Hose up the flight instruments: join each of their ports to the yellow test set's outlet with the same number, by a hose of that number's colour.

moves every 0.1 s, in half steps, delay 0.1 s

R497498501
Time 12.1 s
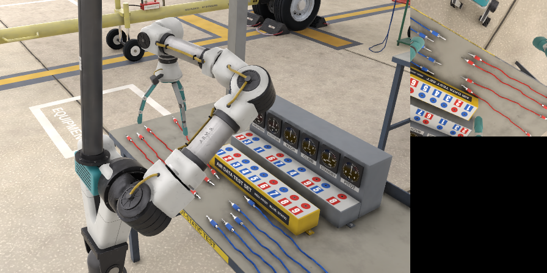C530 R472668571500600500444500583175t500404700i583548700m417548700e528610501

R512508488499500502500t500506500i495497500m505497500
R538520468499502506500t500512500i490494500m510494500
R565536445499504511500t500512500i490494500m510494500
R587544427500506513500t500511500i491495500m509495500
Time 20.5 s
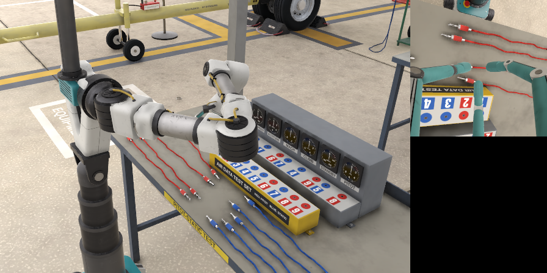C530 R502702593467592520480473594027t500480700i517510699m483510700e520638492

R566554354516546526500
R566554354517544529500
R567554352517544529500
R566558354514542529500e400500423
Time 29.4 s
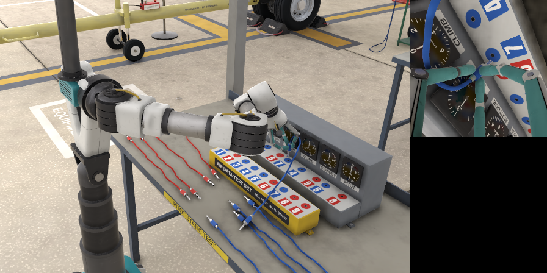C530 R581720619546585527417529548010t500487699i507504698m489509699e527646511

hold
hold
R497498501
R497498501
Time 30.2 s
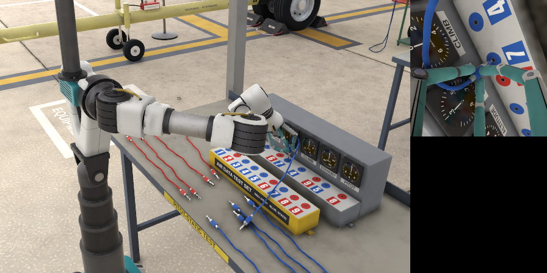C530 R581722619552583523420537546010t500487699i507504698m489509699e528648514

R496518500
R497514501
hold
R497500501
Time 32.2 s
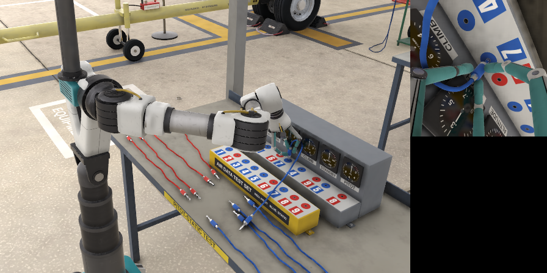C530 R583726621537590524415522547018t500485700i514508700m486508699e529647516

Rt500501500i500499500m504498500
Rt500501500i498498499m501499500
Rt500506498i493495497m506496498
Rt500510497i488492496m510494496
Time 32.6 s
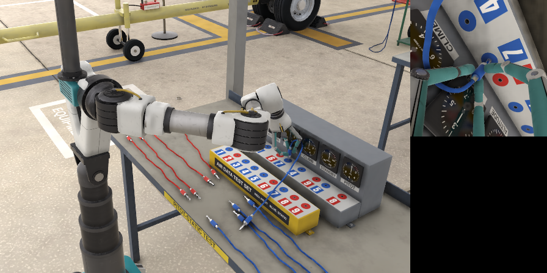C530 R583726621537590524415522547015t500487700i513508700m489507700e529647517

Rt500508497i490493496m508495496
R495498502m508495497
R494496504i491494497
hold
hold
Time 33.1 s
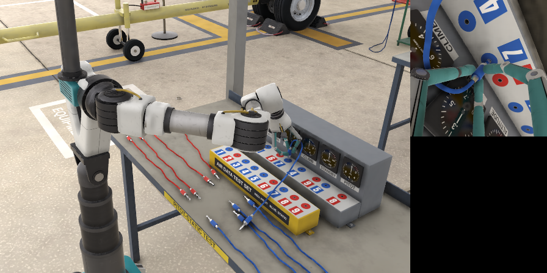C530 R583726621537590524415522547013t500488699i512508699m489506699e529647517

hold
hold
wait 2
R495496502
hold
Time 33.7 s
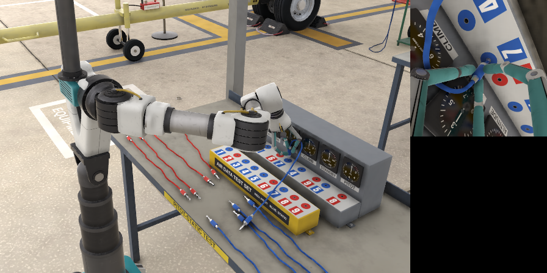C530 R583726621537590524415522547013t500488699i512508699m489506699e529647517

hold
R497496501
hold
hold
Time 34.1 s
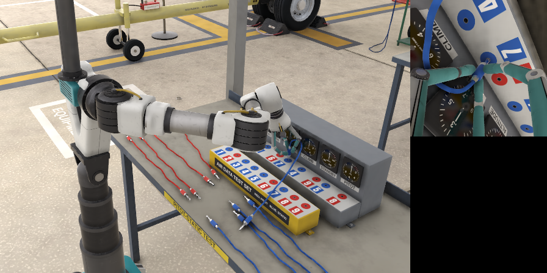C530 R582726621537590524415522547013t500488699i512508699m490506699e529647517

R496498500t500511496i485491494m513492494
R494500499t500516494i479487491m519489491
R494506499t500517494m520488491
R496512500i479487491e499500497
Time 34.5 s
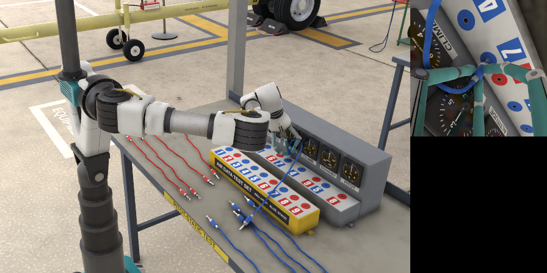C530 R582726621537590524415522547012t500489699i512507699m490506699e529647517

R497516501
R499518502t500517493i478487490m521488490
R499520502t500520492i475485489m524487489
R499518502t500522491i473484487m527485487
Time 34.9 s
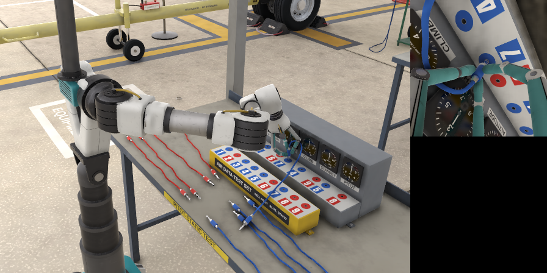C530 R582727621537590524415522547011t500489699i511507699m490505699e529647517

R497512501t500523491i471483486m528484486
R499512502
hold
hold
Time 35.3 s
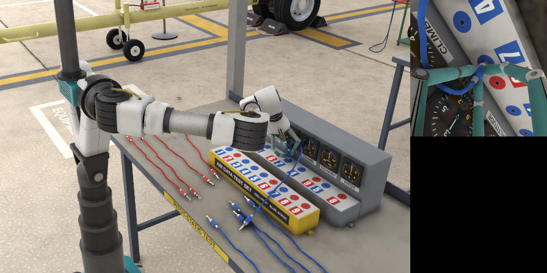C530 R582729621537590524415522547011t500489699i511507698m490505699e529648517

R499518502t500526489i468481484m532483484
R499524502i467480484m533482483
R499532502
R501538503i467480484
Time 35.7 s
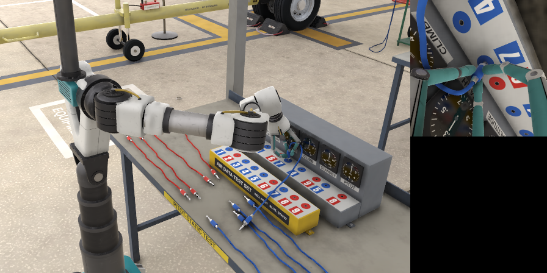C530 R582729621537590524415523547011t500489699i511507698m490504699e529648517

R501544503
R501538503
R501532503
R501528503
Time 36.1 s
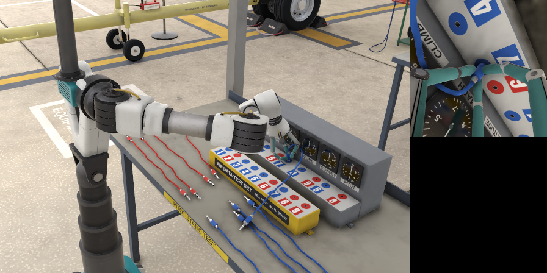C530 R582732621537590524415523547011t500489699i511507698m490504698e529649518

R501518503
R499506502
R499504502
R499504502
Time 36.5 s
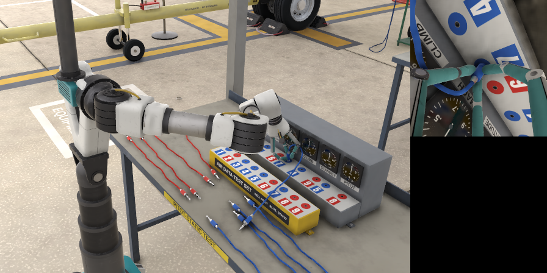C530 R582732621537590524415522547011t500489699i511507698m490504698e529649518

hold
hold
R499500502t500524490i470482485m529485485
R497496501t500511495i484490493m515493493
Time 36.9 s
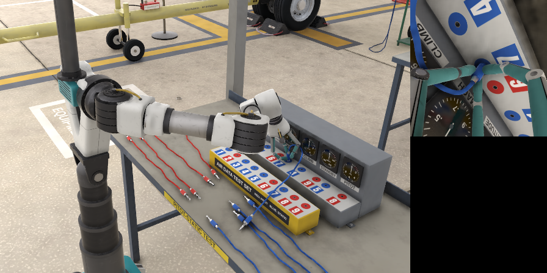C530 R582732621536590524415522547011t500489699i511507698m490504698e529649517

R492488498503500499500t500497500i500499500m499502500
R486478493t500492501i506503501m493506501
R469468482504500497500t500492501i507504501m492506501
R449460468502500496500t500493501i507504501m493505501
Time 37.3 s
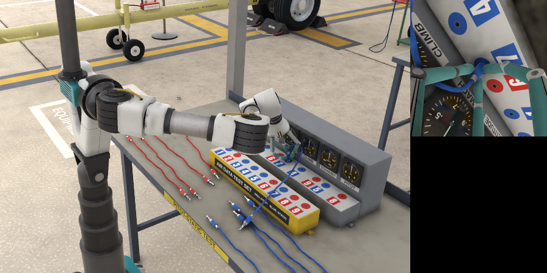C530 R580729620537590525415522547023t500482699i515509699m484509699e528649515

R427458453502500496500t500495501i503501501m498501501
R413452441t500498500i500500501m501500500e476482421
R404432437501500498500t500501500i499499500e472472417
R402412436501500498500t500502500
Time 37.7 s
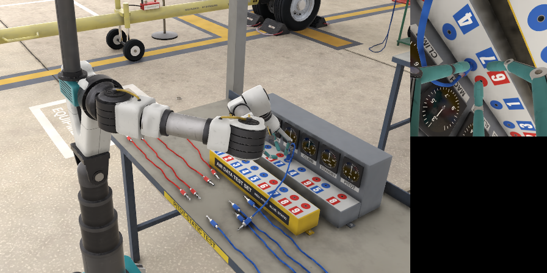C530 R570723613538589526415523548030t500478700i518510700m482510700e526647507

R400400432t500502500
R399404425496500503500
R397430411479498519500
R400464399458494539500
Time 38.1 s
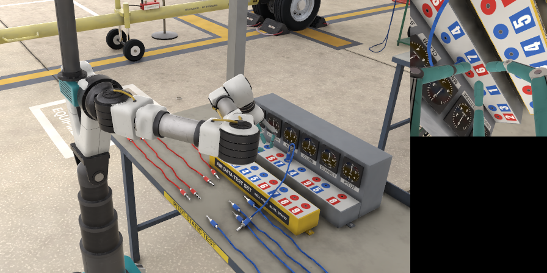C530 R554708601539589526415523548027t500480700i517510700m483510700e520642493

R416502396437490560500
R437528397425486574500
R467548408420484585500
R493558419425484588500e547494613
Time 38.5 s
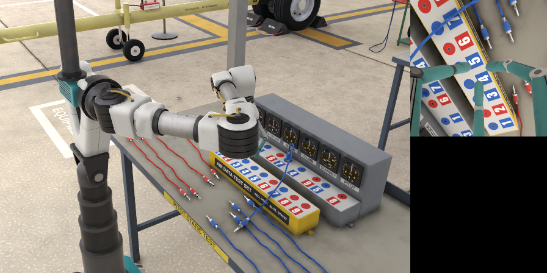C530 R538711579502599490407505536027t500480700i517510700m483510700e522636497

R515572420447478567500
R528582416474474543500
R533582411496472522500
R531574419504474511500
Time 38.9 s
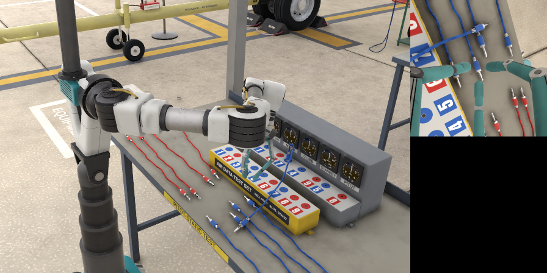C530 R540723564474591467405482525027t500480700i517510700m483510700e525640504

R524550447504482504500
hold
hold
hold
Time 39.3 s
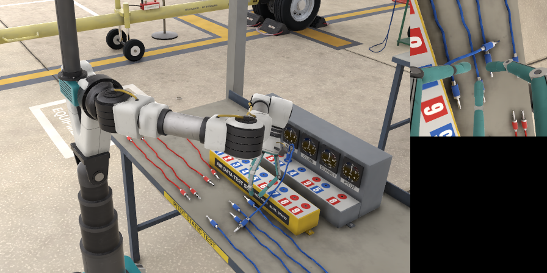C530 R543729558474591467404479517027t500480700i517510700m483510700e524642501

hold
hold
R486514475496510504500
R472532448491520509500
R460554422487530513500
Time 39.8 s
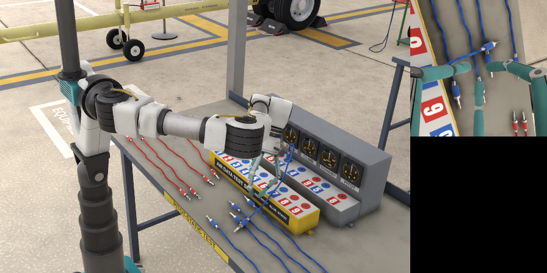C530 R543730557474591467404479517027t500480700i517510700m483510700e524643500

R458566414487534513500e479520456
R464570433488528512500
R476568459492518507500
R488558483
